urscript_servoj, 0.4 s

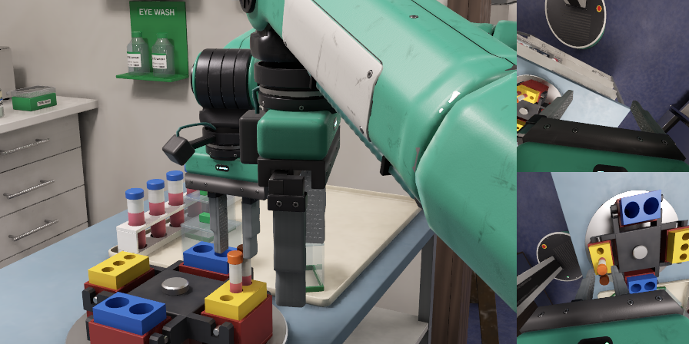R joints 97 15 -94 102 -84 87 14, 506 34 1015, 0 0 -100, 95 -30 0, 31. L joints 107 74 -80 133 -69 105 -118, 379 329 1132, 0 0 -100, 0 100 0, 110. Torso joints 639. Base. Camera 306 843 1354, 20 -94 -28, -98 -20 -2
servoj([1.6942, 0.2625, -1.6397, 1.7774, -1.4625, 1.5136, 0.2384]) # right
rq_move(183) # right
servoj([1.8622, 1.2992, -1.4037, 2.3193, -1.2009, 1.8389, -2.0649]) # left
rq_move(0) # left
set_torso([0.639])
set_base([0.000, 0.000, 0.0000])

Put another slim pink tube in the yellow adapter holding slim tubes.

servoj([1.7282, 0.4494, -1.6088, 1.8361, -1.4269, 1.5669, 0.1148]) # right
set_base([0.000, 0.000, -0.0001])
